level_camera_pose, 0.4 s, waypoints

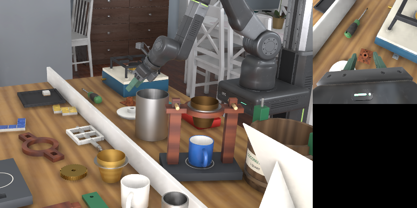R -71 544 1679, -54 79 30, 48 0 88, 51. Base. Camera 1403, 1 34 94, 100 -4 0
R482636670446579530548500588051 B500500500

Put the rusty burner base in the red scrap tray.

R479647671446579529548500588043
